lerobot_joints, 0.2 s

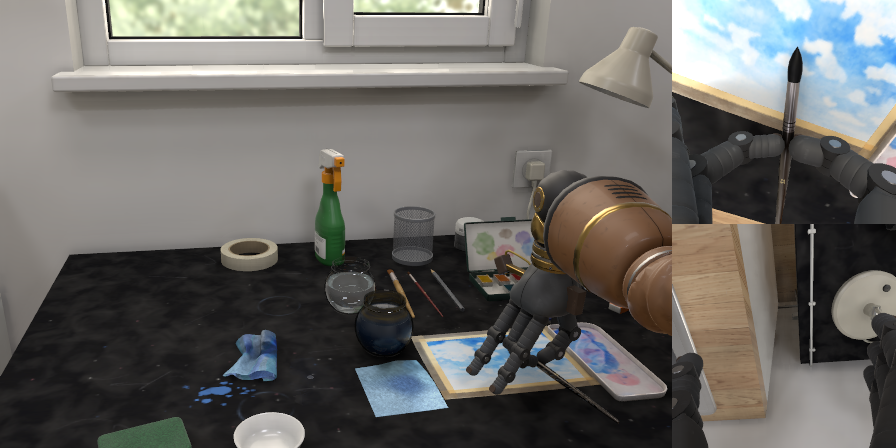R joints 50 23 61 16 -113 -102, 661 -452 300, 0 0 -100, 0 100 0, 126, tips 0 -75 145, 23 74 147, 0 74 147, -23 74 147. L joints -23 10 116 6 -94 111, 302 293 33, -1 6 -100, 28 -96 -6, 3, tips 0 13 129, 23 -87 141, 0 -7 131, -23 -85 143. Torso joints 856. Camera -406 691 512, 93 -16 -34, -16 -99 1
{"right_j1.pos": 49.9, "right_j2.pos": 23.1, "right_j3.pos": 61.2, "right_j4.pos": 15.9, "right_j5.pos": -112.6, "right_j6.pos": -101.8, "right_grip.pos": 100, "right_thumb_x.pos": 0.0, "right_thumb_y.pos": -75.3, "right_thumb_z.pos": 145.1, "right_index_x.pos": 23.0, "right_index_y.pos": 73.6, "right_index_z.pos": 146.7, "right_middle_x.pos": 0.0, "right_middle_y.pos": 73.6, "right_middle_z.pos": 146.7, "right_ring_x.pos": -23.0, "right_ring_y.pos": 73.6, "right_ring_z.pos": 146.7, "left_j1.pos": -22.6, "left_j2.pos": 10.4, "left_j3.pos": 115.7, "left_j4.pos": 6.4, "left_j5.pos": -93.7, "left_j6.pos": 110.8, "left_grip.pos": 2, "left_thumb_x.pos": 0.0, "left_thumb_y.pos": 12.9, "left_thumb_z.pos": 129.0, "left_index_x.pos": 23.0, "left_index_y.pos": -86.9, "left_index_z.pos": 141.4, "left_middle_x.pos": 0.0, "left_middle_y.pos": -7.4, "left_middle_z.pos": 130.7, "left_ring_x.pos": -23.0, "left_ring_y.pos": -84.9, "left_ring_z.pos": 142.6, "t1.pos": 856.2}

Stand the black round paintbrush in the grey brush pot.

{"right_j1.pos": 50.0, "right_j2.pos": 23.0, "right_j3.pos": 61.1, "right_j4.pos": 15.8, "right_j5.pos": -112.6, "right_j6.pos": -101.8, "right_grip.pos": 100, "right_thumb_x.pos": 0.0, "right_thumb_y.pos": -75.3, "right_thumb_z.pos": 145.1, "right_index_x.pos": 23.0, "right_index_y.pos": 73.6, "right_index_z.pos": 146.8, "right_middle_x.pos": 0.0, "right_middle_y.pos": 73.6, "right_middle_z.pos": 146.8, "right_ring_x.pos": -23.0, "right_ring_y.pos": 73.6, "right_ring_z.pos": 146.8, "left_j1.pos": -22.7, "left_j2.pos": 11.3, "left_j3.pos": 117.3, "left_j4.pos": 7.5, "left_j5.pos": -93.3, "left_j6.pos": 110.5, "left_grip.pos": 0, "left_thumb_x.pos": 0.0, "left_thumb_y.pos": 7.2, "left_thumb_z.pos": 125.9, "left_index_x.pos": 23.0, "left_index_y.pos": -89.4, "left_index_z.pos": 139.7, "left_middle_x.pos": 0.0, "left_middle_y.pos": 0.7, "left_middle_z.pos": 126.1, "left_ring_x.pos": -23.0, "left_ring_y.pos": -89.2, "left_ring_z.pos": 139.5, "t1.pos": 856.2}
